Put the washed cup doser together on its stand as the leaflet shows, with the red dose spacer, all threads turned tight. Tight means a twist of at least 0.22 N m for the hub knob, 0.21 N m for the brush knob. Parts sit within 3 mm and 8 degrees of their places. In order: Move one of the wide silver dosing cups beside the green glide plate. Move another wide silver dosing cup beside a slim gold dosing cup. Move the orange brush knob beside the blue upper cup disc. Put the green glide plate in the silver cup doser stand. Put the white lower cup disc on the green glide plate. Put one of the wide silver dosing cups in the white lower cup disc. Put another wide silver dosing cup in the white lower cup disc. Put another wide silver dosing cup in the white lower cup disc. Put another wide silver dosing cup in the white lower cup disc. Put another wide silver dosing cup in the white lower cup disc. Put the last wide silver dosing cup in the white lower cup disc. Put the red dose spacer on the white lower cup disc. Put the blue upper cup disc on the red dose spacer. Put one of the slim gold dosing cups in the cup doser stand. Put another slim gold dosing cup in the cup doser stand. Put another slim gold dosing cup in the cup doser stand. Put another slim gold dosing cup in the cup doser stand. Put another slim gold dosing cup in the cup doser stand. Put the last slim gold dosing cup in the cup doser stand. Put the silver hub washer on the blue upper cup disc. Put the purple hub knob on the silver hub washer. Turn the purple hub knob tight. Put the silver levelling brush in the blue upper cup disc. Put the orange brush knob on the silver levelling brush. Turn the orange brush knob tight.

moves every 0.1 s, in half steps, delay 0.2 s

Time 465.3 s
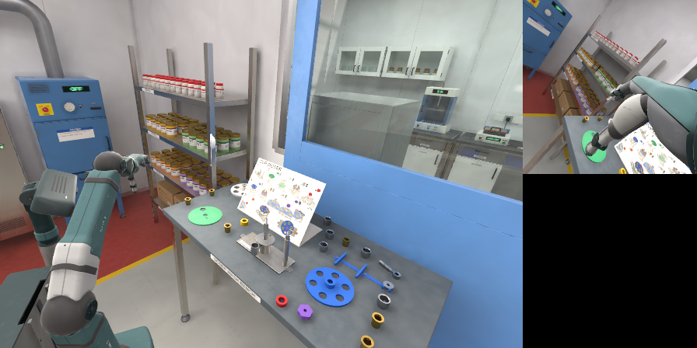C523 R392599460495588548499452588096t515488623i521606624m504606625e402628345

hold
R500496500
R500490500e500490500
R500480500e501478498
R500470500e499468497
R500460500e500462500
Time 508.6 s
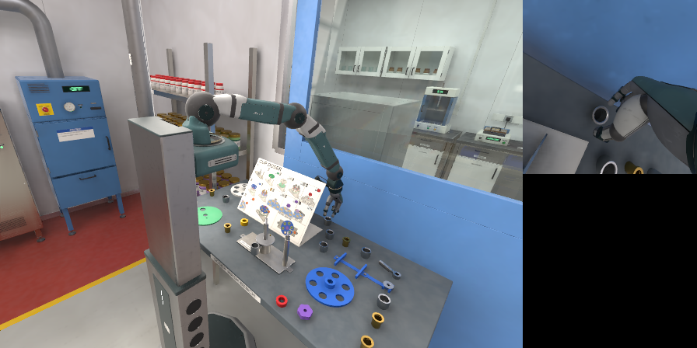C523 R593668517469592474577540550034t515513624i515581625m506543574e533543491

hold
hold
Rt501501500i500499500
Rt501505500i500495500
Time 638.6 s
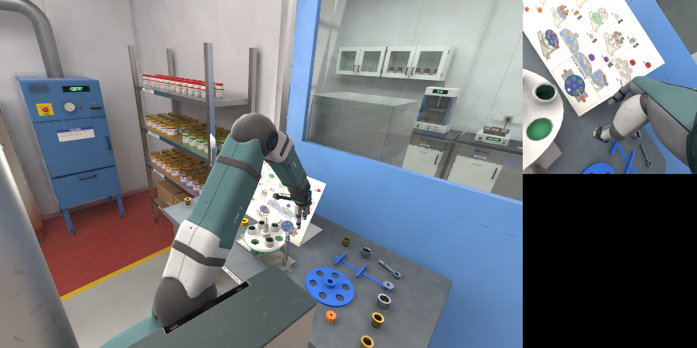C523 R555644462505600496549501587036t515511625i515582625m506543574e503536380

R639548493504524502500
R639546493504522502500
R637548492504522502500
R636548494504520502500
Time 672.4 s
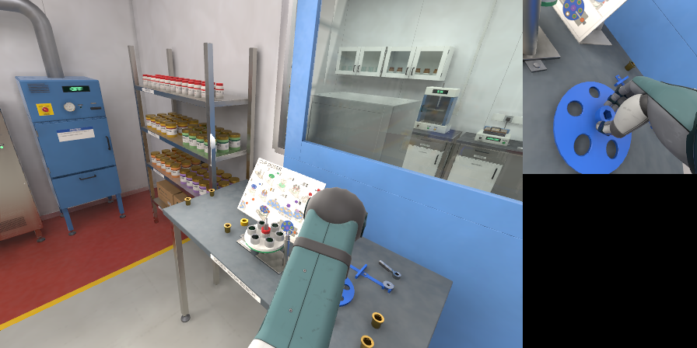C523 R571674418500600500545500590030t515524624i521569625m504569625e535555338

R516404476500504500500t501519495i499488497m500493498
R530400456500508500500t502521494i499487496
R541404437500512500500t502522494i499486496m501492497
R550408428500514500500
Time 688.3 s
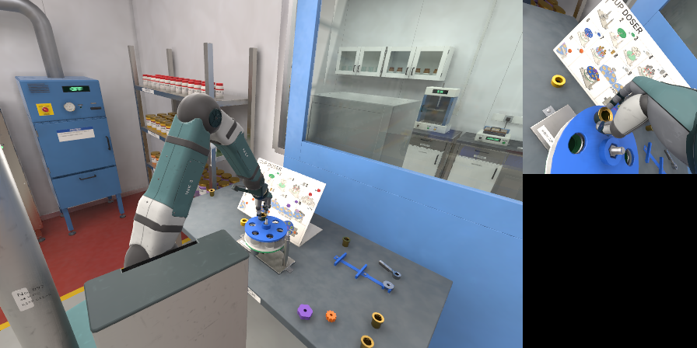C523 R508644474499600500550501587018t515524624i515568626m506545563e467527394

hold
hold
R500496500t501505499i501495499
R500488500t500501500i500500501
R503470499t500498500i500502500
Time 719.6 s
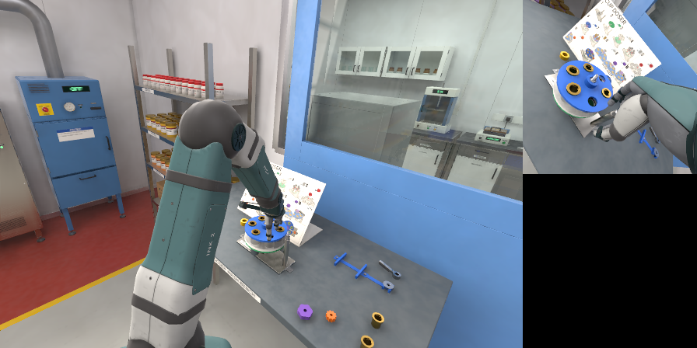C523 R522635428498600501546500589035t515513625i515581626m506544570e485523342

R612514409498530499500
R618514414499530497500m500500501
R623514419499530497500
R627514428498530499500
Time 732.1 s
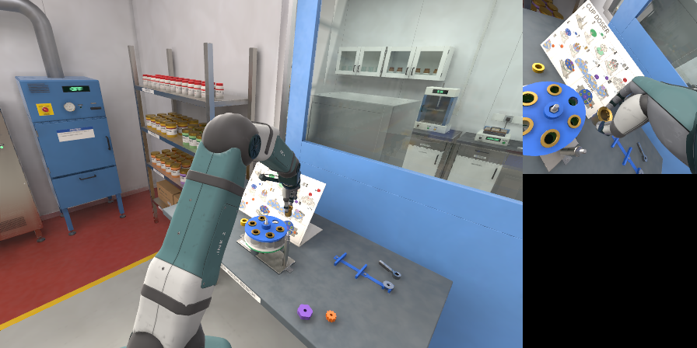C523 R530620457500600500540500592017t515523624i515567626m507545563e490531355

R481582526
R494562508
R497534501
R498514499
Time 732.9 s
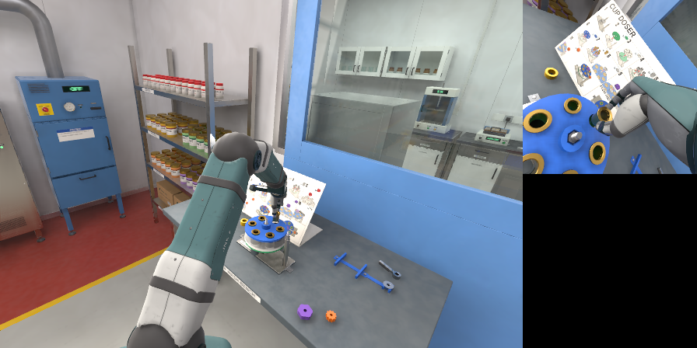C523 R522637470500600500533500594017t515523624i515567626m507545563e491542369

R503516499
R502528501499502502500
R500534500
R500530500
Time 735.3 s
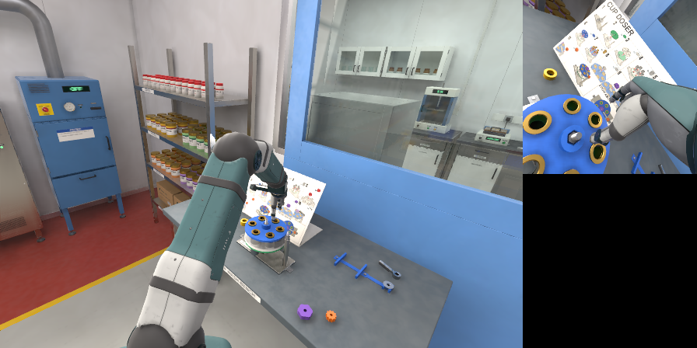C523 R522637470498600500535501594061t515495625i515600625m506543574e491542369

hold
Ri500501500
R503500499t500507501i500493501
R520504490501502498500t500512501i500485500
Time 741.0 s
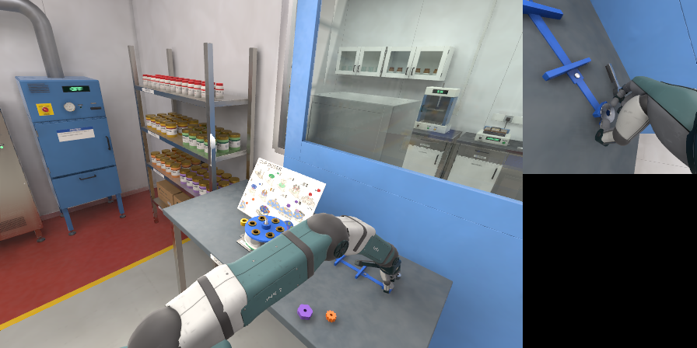C523 R626677418520597485560500580018t517523607i517568608m506544569e539580358

R471400510500496500500
R444398520500492500500
R420412528499488502500t500503498i500495498m500501499
R399434536499486502500
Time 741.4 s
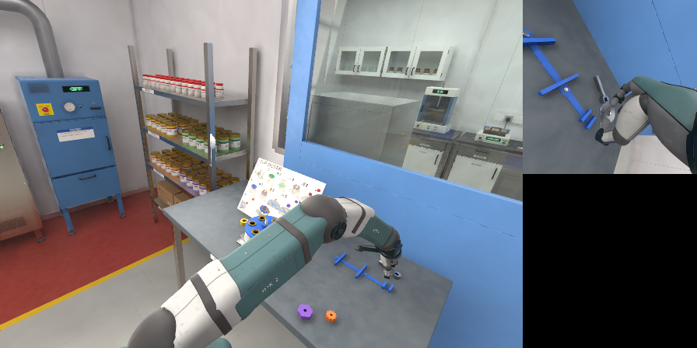C523 R620657421521597486558499582017t517523607i517568608m506544566e532563356

R386456543499484502500m500501499
R379468545499482502500t500503499m500500499
R377474545499480502500
R376476547499480502500
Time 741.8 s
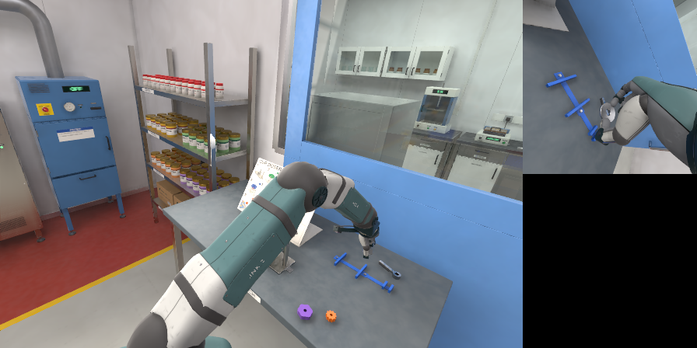C523 R600647428522597488549500587018t517524607i517568608m506545565e523551356

R376476547499480502500
R376476547499480502500
R374476546499478502500
R374476546500478500500
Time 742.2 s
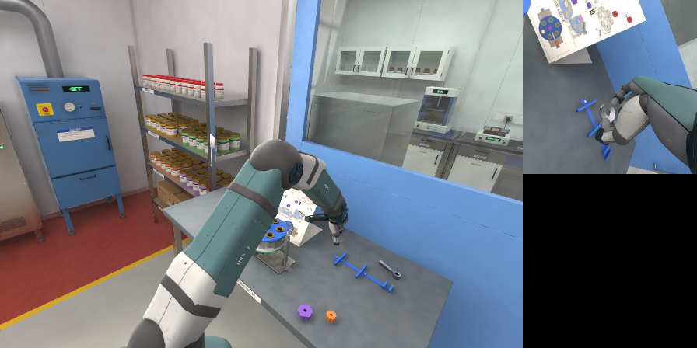C523 R575641437524597491536500593017t517524607i517568608m506544565e510541357

R374476546500478500500
R374476546499478502500
R374476546499476502500
R373474548500476500500
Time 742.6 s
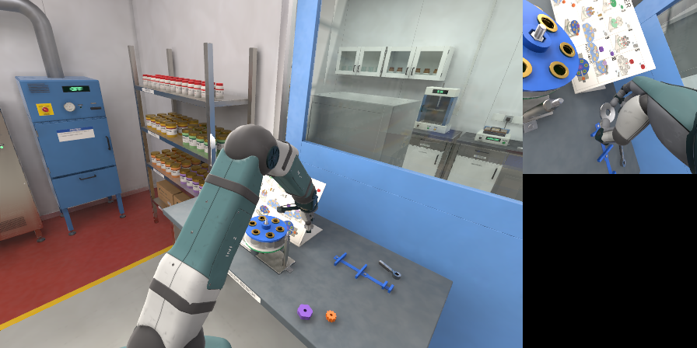C523 R550636446525597495520500598017t517524607i517568608m506544565e499535357

R377480545499476502500
R385494543499478502500
R401512537499482502500
R435532525500488500500
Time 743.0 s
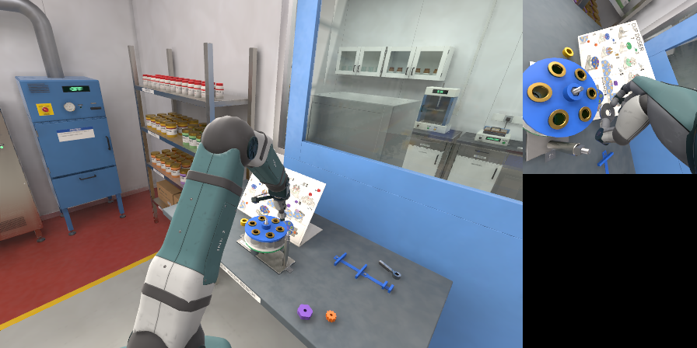C523 R524631456526597499503500600017t517524607i517568608m506544565e489532357

R470540512
R489528504
R496510500
hold
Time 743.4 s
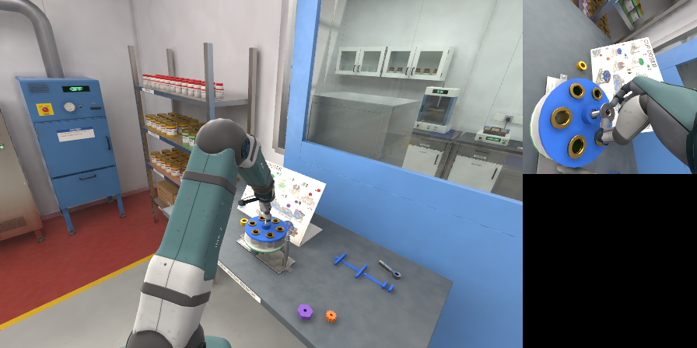C523 R514638460526597501495500600017t517524607i517568608m506544565e485534362

hold
R500496500
R500496500499502502500
R500508500
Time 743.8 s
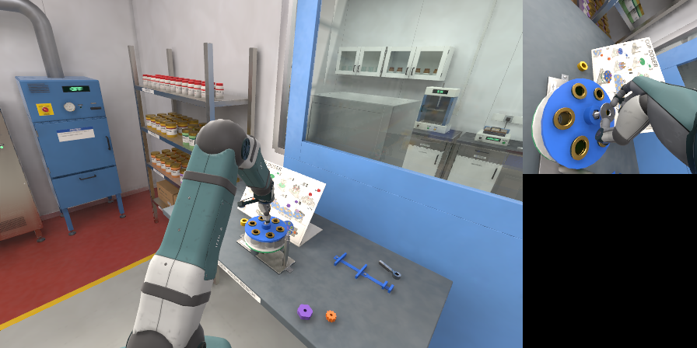C523 R513638460525597501495500600017t517524607i517568608m506544565e485534362

R500522500500500500500
R500528500
R500526500
R501516498
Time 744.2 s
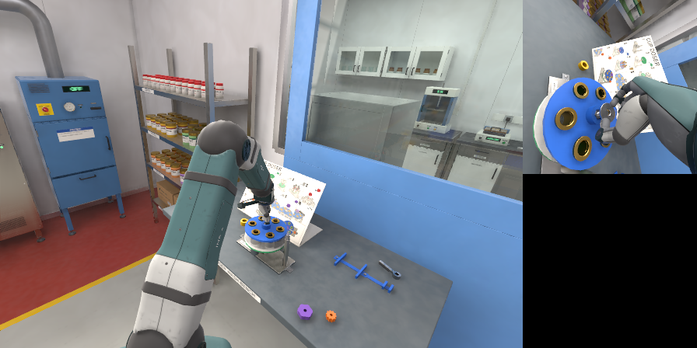C523 R513641460525597501496500600017t517524607i517568608m506544565e486536364

hold
R500500500
hold
Rt499502498i501496499
Rt500501500i500499500
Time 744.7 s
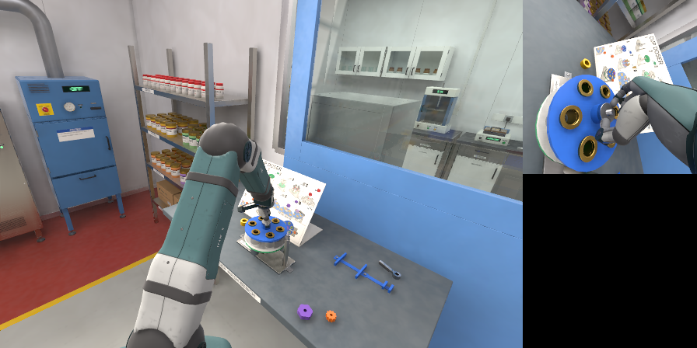C523 R513643460525597501496500600017t517524607i517568608m506544565e486536365

Rt500499500i500501500
Rt500496500i500503500
Rt499494500i499506500
Rt499493500i499509500m500499505
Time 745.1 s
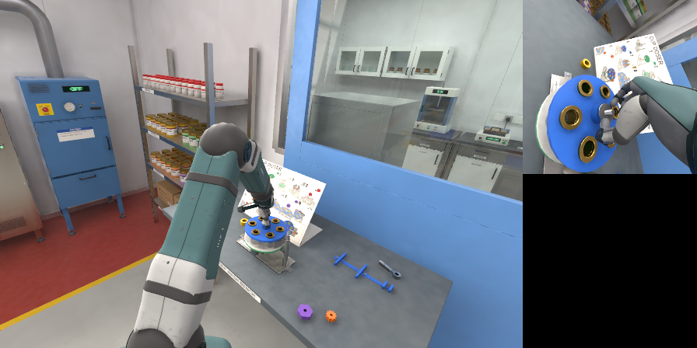C523 R513643460525597501496500600019t517522607i517569608m506544565e486536365

Rt499496500m500500506
Rm500500506
Rm500500505
hold
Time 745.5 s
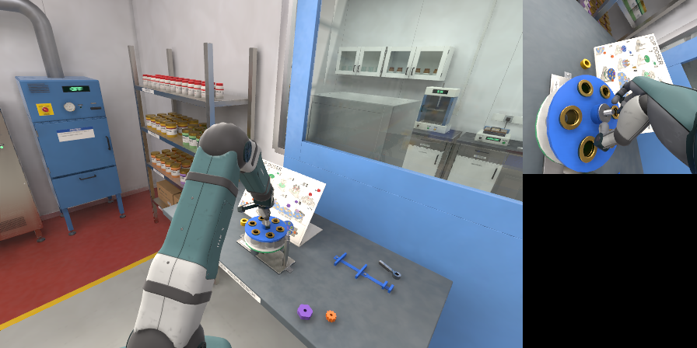C523 R513643460525597501496500600030t516516607i516578608m506544570e486536365

hold
R500496500m500500501
R500488500
R500466500
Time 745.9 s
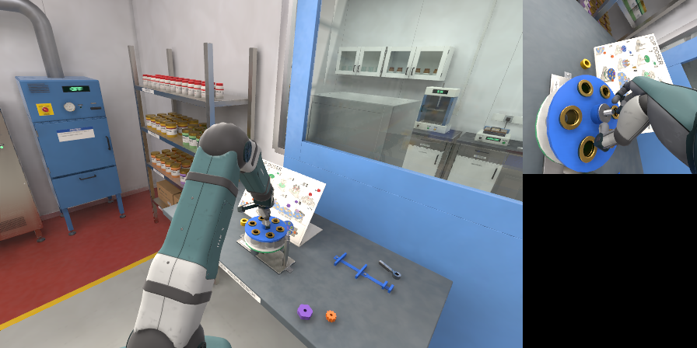C523 R513643460525597501496500600030t516516607i516578608m506544574e486536365

R500448500
R500440500
R500446500
R500468500
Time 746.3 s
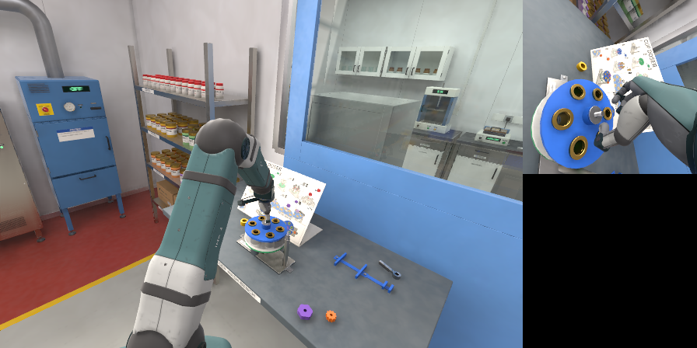C523 R513635460525597501496500600030t516516607i516578608m506544574e485534362

hold
R500500500
hold
hold
hold
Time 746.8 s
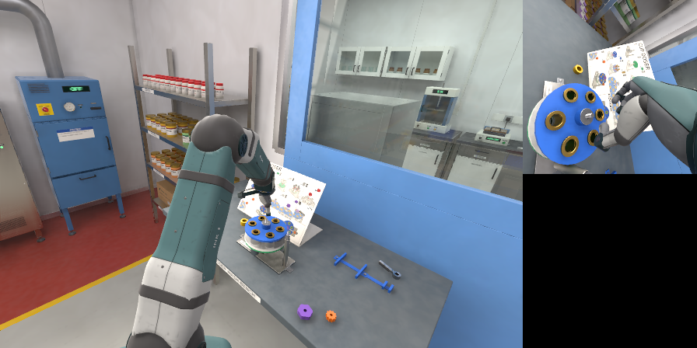C523 R513630460525597501496500600030t516516607i516578608m506544574e484532359

Rt500500501i500501502m500500501
Rt501496508i500507510m499501512
Rt502487515i502517516m498509532
Rt498477514i503521513m498538546
Rt499477508i505515506m499559537
Rm500544518
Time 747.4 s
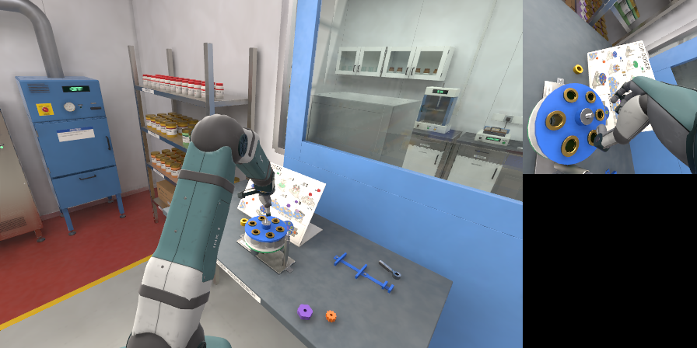C523 R513630460525597501496500600047t517507619i517592622m505547598e484532359

Rt500494500i502505500m501526502
Rt499498499m500512499
hold
R502500486502504501500t500513501i500488501m500488500
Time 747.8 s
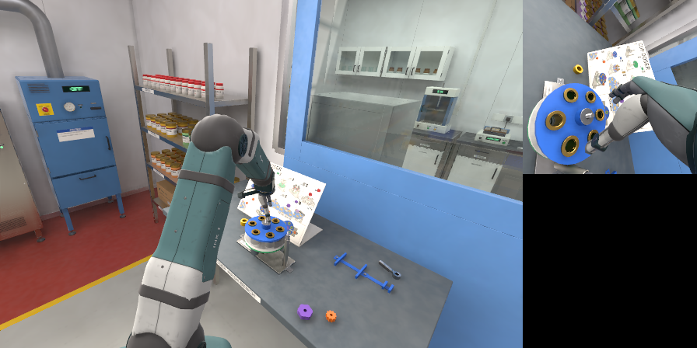C523 R513630460525597501496500600096t516489623i521604625m504598626e484532359

R510504460501508503500t500516502i500488501m500488500
R516506428501514507500i500488500m500488500
R522510398500522509500i500497500m500495500
R528512376501528512500i500496500m500495500
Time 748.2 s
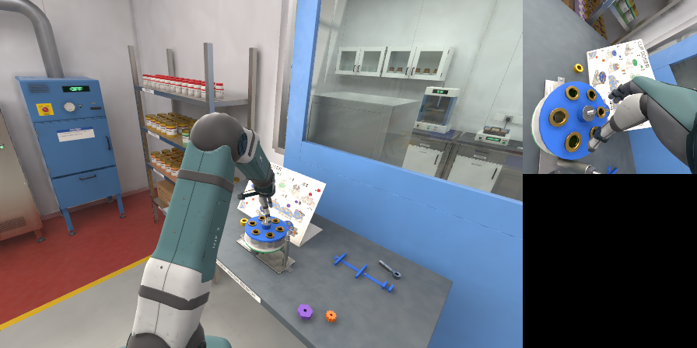C523 R514630456524597501499500600083t515497624i521595626m504595625e484530356

R532514367501532512500t500501498i500496500
R543516368501536512500t500496500i500496500m500497500
R556518372503542512500t500501500i500499500m500499500
R572524377504548515500t500502500i500499500m500499500
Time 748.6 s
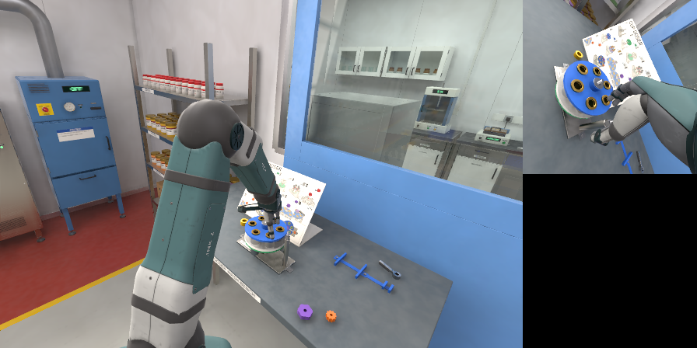C523 R519633429515599498521498598068t515505625i521588626m504588625e483521339

R585530386504554515500t500507500i500497500m500498500
R586550399505550513500
R577580413502542510500t500499500i501500500m499500500
R558604428502532505500t500497499i500502500m500502500
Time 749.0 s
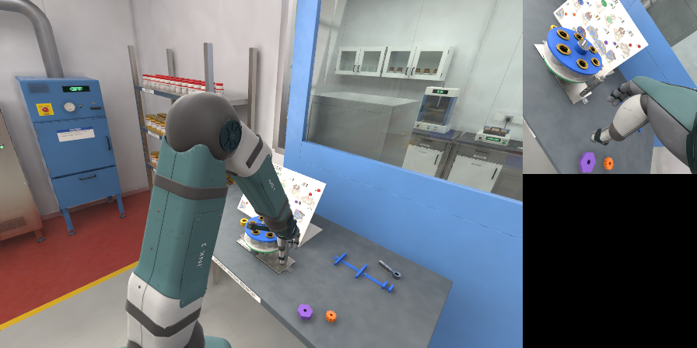C523 R531638407505600499550498587065t515506625i521587626m504587625e485519332

R539616446501520503500
R523606460500510500500
R516580472498506499500i500501500
R510548483
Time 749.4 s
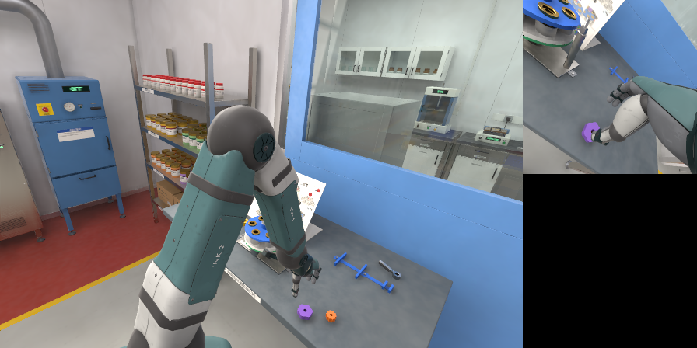C523 R542660391499600500570500572066t515506624i521587626m504588625e502529343

R506520492501502498500
hold
R501500498
hold
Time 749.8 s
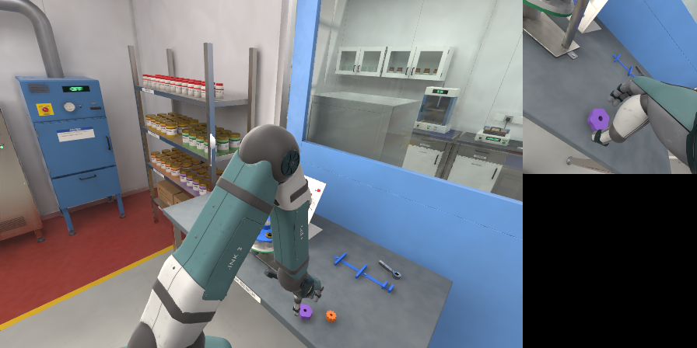C523 R544669389500600500571500570067t515506624i521588626m504588625e507532347

hold
R500514500t500506500i500496500m500495500
R502526501
R502530501t500506500i500496500m500495500
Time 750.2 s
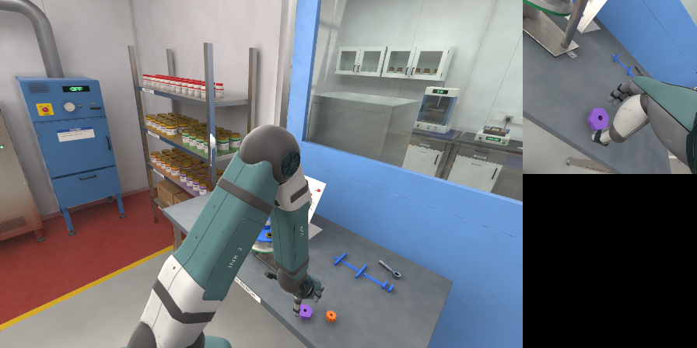C523 R544669388500600500571500570067t515506624i521588626m504588625e507532347

R500526500t500505500i500496500m500495500
R498514499t500505500i500496500m500495500
R500504500i500495500m500495500
Rt500504500i500495500m500495500
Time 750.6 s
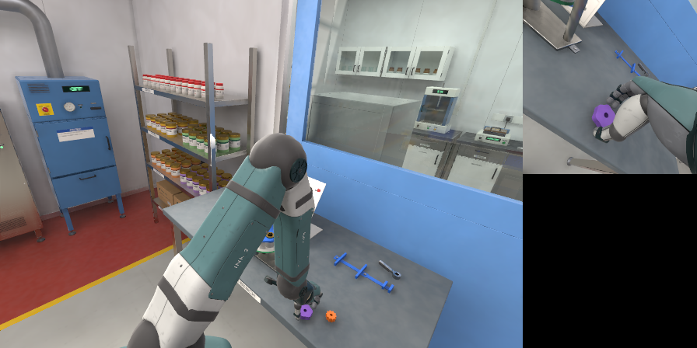C523 R544675388500600500571500570052t515514624i521581626m504580625e511537350

Rt500503500i500495500m500495500
Rt500504500i500495500m500495500
Ri500495500m500495500
Rt500499500i500494500m499500500
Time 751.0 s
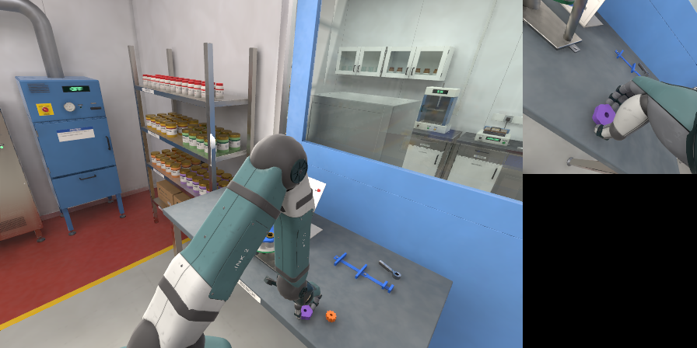C523 R544675388500600500571500570042t515517624i521575626m504575626e511537350

Ri500494500
R500496500t500505499i500498499m500498499
R500490500t501512499i500496499m500496499
R499470502t501516498i500494498m501494499
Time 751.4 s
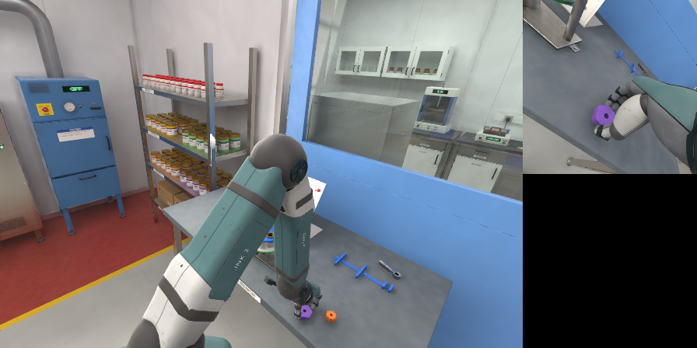C523 R544675389500600500571500570041t515516624i521571626m504574625e511537350

R496450505500498500500t501514498i500492498
R480428519500492500500i500491498m500494499
R463414540500486500500t501513498
R446416563499478502500
